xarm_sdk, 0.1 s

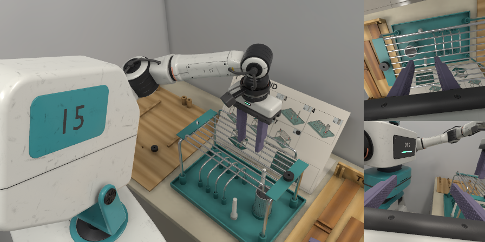R 340 -246 326, -34 94 -7, 94 34 -2, 128. L 520 79 303, 1 0 -100, -15 99 0, 48. Base. Camera 29 -368 990, 39 62 -68, 81 -58 -7
right.set_servo_cartesian([340.2, -246.1, 325.7, -161.9, -85.9, 91.8])
right.set_gripper_position(850)
left.set_servo_cartesian([520.2, 78.7, 302.7, -179.8, 0.7, -171.1])
left.set_gripper_position(317)
base.move(0.0, 0.0, 0.0)

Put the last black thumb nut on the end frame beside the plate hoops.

right.set_servo_cartesian([340.4, -245.9, 325.9, -162.1, -85.8, 92.0])
left.set_servo_cartesian([506.5, 129.1, 300.7, -179.6, 0.0, -162.1])
